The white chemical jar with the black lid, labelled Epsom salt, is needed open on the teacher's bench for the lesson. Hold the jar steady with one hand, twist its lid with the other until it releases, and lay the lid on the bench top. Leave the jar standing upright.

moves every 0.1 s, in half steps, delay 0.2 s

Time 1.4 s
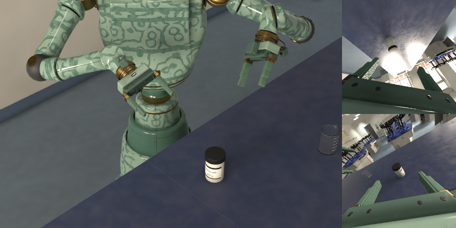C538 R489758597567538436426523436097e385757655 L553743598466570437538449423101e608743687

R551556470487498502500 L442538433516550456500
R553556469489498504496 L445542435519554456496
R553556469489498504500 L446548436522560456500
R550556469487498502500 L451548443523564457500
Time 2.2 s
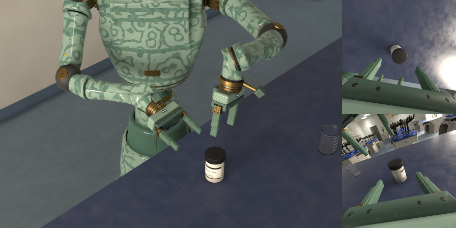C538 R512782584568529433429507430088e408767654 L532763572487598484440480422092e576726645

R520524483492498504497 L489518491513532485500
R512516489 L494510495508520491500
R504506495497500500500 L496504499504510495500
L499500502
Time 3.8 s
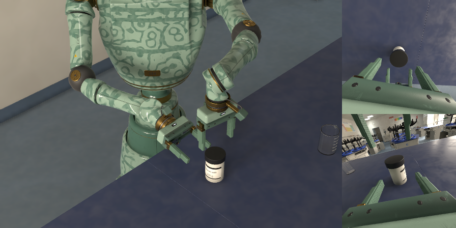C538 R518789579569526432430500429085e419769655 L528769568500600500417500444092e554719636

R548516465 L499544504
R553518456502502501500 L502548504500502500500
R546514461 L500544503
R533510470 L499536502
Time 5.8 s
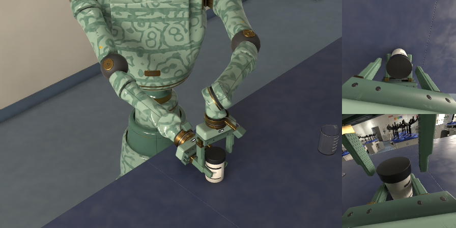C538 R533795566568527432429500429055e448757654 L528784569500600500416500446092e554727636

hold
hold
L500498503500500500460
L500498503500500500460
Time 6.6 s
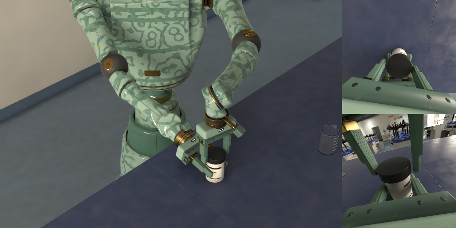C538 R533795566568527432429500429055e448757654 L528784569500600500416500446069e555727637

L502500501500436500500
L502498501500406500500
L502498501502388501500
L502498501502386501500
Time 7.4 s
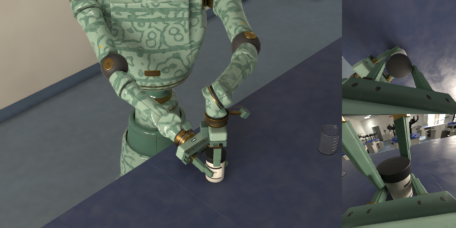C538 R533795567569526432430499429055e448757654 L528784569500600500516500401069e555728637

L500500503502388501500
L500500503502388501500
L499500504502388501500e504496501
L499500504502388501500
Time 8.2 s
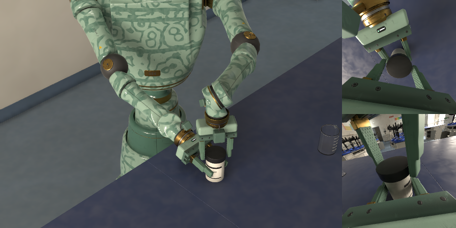C538 R533795567569526432430499429055e448757654 L528783569500600500597500525069e554729637

L497500503502388501500
L497500503500388503500e507496498
L497500503500388503500
L499500502502390501500
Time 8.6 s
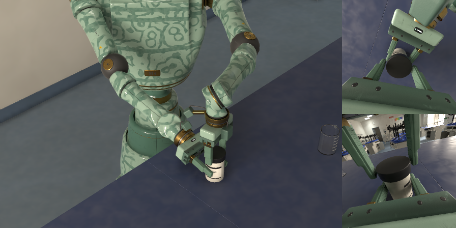C538 R533795567569526432430499429055e448757654 L528783569500600500546500589069e554729637

L497500500500388500500
L497500500499388502500e504498501
L499500502499388502500
L499500502500390500500
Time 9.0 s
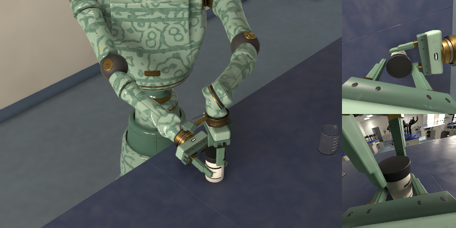C538 R533795567568526432429500429055e448758654 L528783569500600500476500597069e554729637

L499500502500400500500
L499500502502416501500
L500494500500444500500
L500488500500474500500
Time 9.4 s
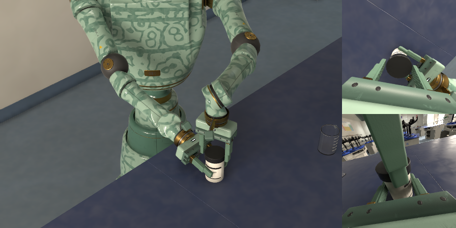C538 R533795566568526432429500429055e448757654 L528783569500600500410500543069e555729637

L500486500
hold
L499496502
hold
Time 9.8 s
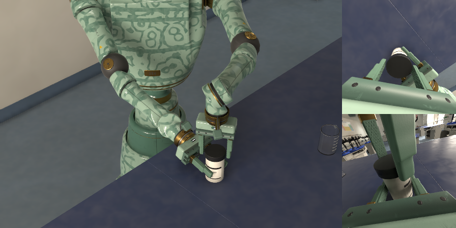C538 R533795566568526432429500429055e448757654 L528781569500600500403500526069e554729637

hold
L503478500
L509458502500502500500
L535450506500514500500
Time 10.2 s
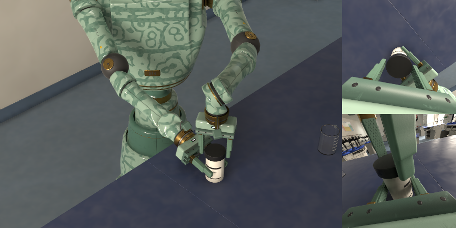C538 R533795566568526432429500429055e448757654 L528781569500600500404500526069e554729637

R499498502500500500531 L563458506500526500500
L582476509500532500500
L588496511500534500500
R500500500 L590512511500536500500
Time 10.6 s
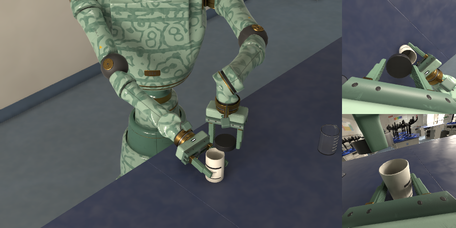C538 R533795566568526432429500429060e448757654 L535772570500600500407500536069e560723638

R499498502 L590526511498534499500
R486492514 L582546509498532499500
R470486530 L570562507500528500500
R452478548 L547576503500520500500
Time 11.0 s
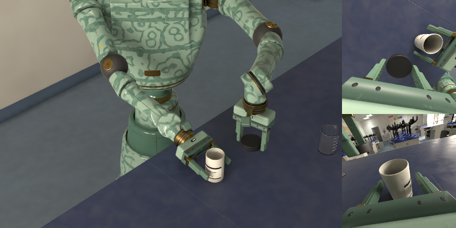C538 R532794567568526432429500429086e448757654 L557775572500600500421500561069e572724642

R440468562e386548508 L529584503498512499500
R438458568e392540513 L513578503
R441450563 L504562501
R455454551 L501546498
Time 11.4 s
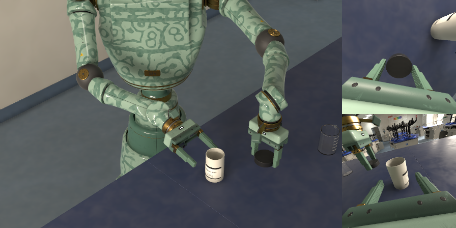C538 R521789577568527431429500430086e426767654 L566792572500600500430500571069e574731644

R468460535 L500534500
R483474517 L500524500
R495490506 L502514501
L500506500
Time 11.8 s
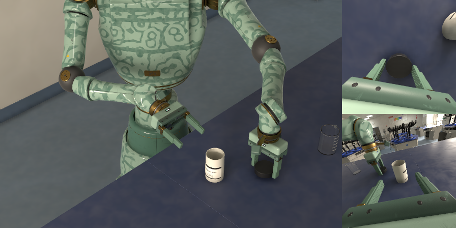C538 R512780587568526432429500430086e411770656 L566802572500600500430500571069e572736644

R500498500
hold
hold
hold
hold
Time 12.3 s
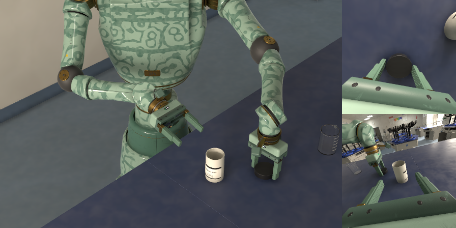C538 R512779587568526432429500429086e410770656 L566803572500600500430500571069e571737644

hold
R501500498
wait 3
L499504502500500500522
hold
L500502500
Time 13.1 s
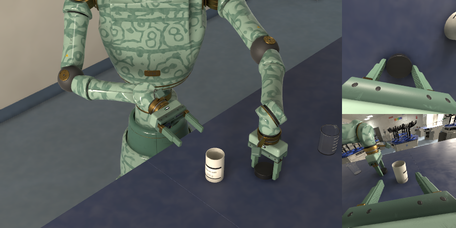C538 R512780587568526432429500429086e410770656 L566803572500600500430500571069e571737644

hold
L500490500498500499500
L499472502
L500450503491500498500
L502434504478500495500
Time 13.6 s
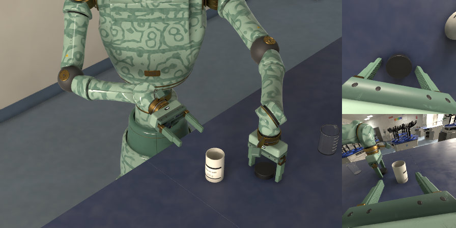C538 R512780587568526432429500429086e410770656 L566803572500600500430500571091e571737644

L501428508471500494500
L498428514468500494500
L495434519467500493500
L491438526467500493500
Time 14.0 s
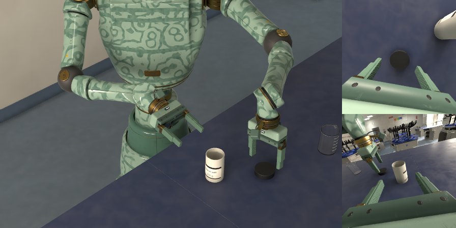C538 R512780587568526432429500429086e410770656 L567790573503599486430512570091e584734651

L491446529470500495500
L494460526477502496500
L496476517487502497500
L496490507494500498500
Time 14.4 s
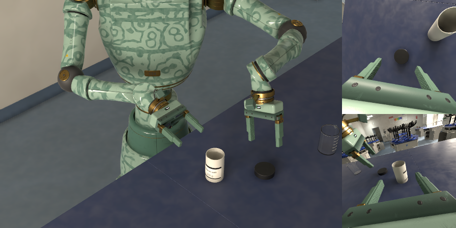C538 R512780587568526432429500429086e410769656 L565777578508592463431532565091e596732662

hold
hold
hold
hold
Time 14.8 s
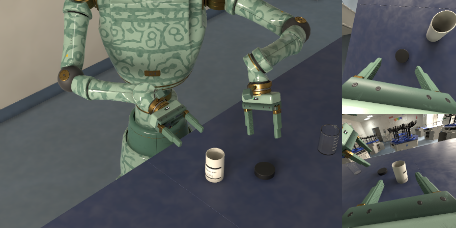C538 R512780587568526432429500429086e410770656 L565774580509590456431537562091e599732665

hold
hold
hold
hold
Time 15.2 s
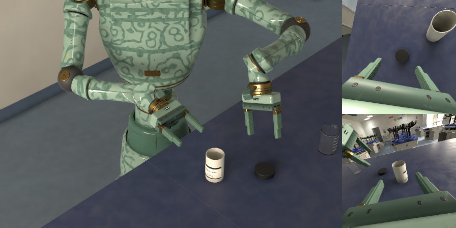C538 R512780587568526432429500429086e410770656 L565774580509590457431537563091e599732665

hold
hold
hold
hold
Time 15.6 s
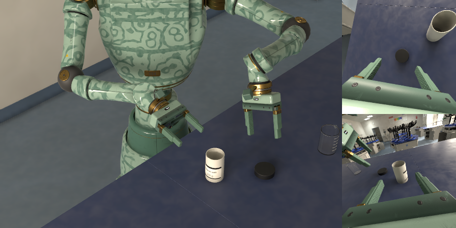C538 R512780587568526432429500429086e410770656 L565774580509590457431537563091e599732665

done
